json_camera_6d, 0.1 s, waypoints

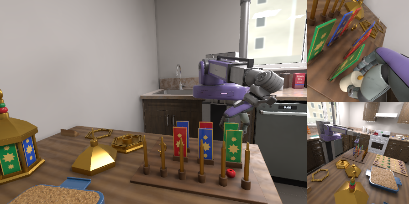R 320 127 653, 6 98 19, -95 0 31, 32, tips 16 23 122, 21 69 123, 4 70 123, -12 64 120, -28 65 108. Base. Camera 1200, -6 -98 -19
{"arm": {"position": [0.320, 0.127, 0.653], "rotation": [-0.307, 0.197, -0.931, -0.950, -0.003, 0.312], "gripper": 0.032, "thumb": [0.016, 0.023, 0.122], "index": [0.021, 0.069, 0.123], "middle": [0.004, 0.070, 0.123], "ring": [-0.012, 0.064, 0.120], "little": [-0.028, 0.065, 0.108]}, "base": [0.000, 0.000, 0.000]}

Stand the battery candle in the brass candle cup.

{"arm": {"position": [0.255, 0.111, 0.688], "rotation": [-0.194, 0.194, -0.962, -0.980, 0.012, 0.200], "gripper": 0.017, "thumb": [0.016, 0.033, 0.120], "index": [0.021, 0.063, 0.122], "middle": [0.004, 0.065, 0.121], "ring": [-0.012, 0.065, 0.120], "little": [-0.028, 0.065, 0.108]}, "base": [0.000, 0.001, 0.000]}
